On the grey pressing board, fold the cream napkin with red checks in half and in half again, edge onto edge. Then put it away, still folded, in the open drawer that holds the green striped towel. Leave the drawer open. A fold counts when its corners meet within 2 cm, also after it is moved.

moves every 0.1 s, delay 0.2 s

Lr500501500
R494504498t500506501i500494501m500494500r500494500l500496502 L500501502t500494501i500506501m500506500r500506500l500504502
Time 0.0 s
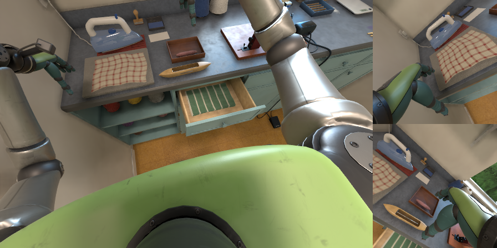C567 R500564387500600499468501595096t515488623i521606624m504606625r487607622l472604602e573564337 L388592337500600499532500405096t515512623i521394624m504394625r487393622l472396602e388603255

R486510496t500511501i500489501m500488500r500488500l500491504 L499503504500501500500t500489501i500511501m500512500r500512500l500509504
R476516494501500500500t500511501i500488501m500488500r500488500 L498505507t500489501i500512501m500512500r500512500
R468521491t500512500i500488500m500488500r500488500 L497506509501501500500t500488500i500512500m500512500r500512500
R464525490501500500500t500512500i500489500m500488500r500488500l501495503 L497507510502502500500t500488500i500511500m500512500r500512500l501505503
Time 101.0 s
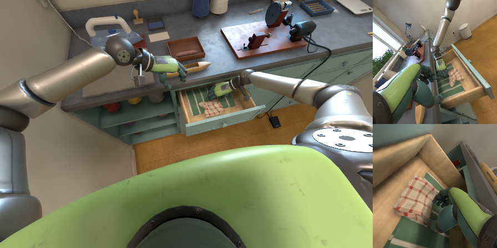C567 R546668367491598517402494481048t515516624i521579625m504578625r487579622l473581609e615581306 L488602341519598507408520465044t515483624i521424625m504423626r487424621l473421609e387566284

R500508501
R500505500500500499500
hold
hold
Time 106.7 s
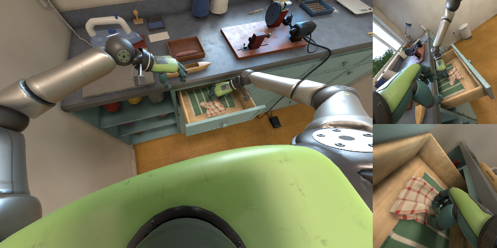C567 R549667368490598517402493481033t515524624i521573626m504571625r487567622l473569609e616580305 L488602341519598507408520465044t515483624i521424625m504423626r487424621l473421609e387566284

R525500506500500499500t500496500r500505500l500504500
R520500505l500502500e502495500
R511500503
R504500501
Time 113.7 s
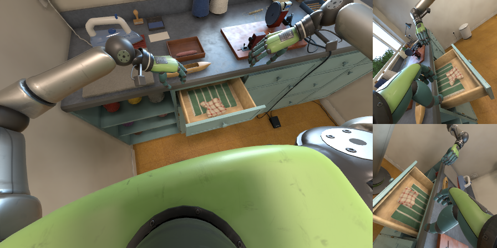C567 R581600368489598516402492481070t515504625i521589625m504589625r487589622l472591608e633551289 L488602341519598507408520465044t515483624i521424625m504423626r487424621l473421609e387566284

hold
hold
hold
hold
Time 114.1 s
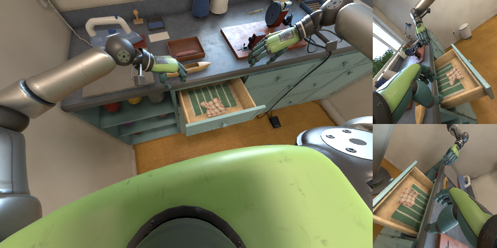C567 R581600368489598516402492481070t515504625i521589625m504589625r487589622l472591608e633551289 L488602341519598507408520465044t515483624i521424625m504423626r487424621l473421609e387566284

done
